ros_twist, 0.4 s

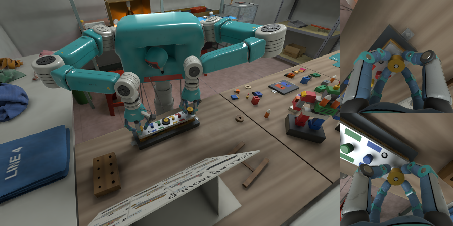R 444 -130 83, 1 2 -100, 11 -99 -1, 30, tips 0 -22 123, 21 0 123, 0 22 122, -22 0 123. L 359 105 82, 2 0 -100, -30 95 0, 31, tips 0 23 123, 22 0 123, 0 -21 123, -21 0 123. Base. Camera 896 -35 576, -73 6 -68, 11 99 -3

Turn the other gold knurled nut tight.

right_twist: {linear: {x: 0.000, y: -0.002, z: -0.002}, angular: {x: -0.05, y: -0.02, z: 1.92}}
right_gripper: {position: 0.036}
right_thumb: {thumb_x: 0.000, thumb_y: -0.004, thumb_z: 0.000}
right_index: {index_x: 0.008, index_y: 0.000, index_z: 0.000}
right_middle: {middle_x: 0.000, middle_y: 0.002, middle_z: 0.002}
right_ring: {ring_x: -0.005, ring_y: 0.000, ring_z: 0.003}
left_twist: {linear: {x: 0.000, y: 0.000, z: 0.000}, angular: {x: -0.04, y: 0.01, z: 1.92}}
left_gripper: {position: 0.037}
left_thumb: {thumb_x: 0.000, thumb_y: 0.000, thumb_z: 0.000}
left_index: {index_x: 0.004, index_y: 0.000, index_z: 0.000}
left_middle: {middle_x: 0.000, middle_y: -0.004, middle_z: 0.000}
left_ring: {ring_x: -0.004, ring_y: 0.000, ring_z: 0.000}
cmd_vel: {linear: {x: 0.000, y: 0.000}, angular: {z: 0.000}}
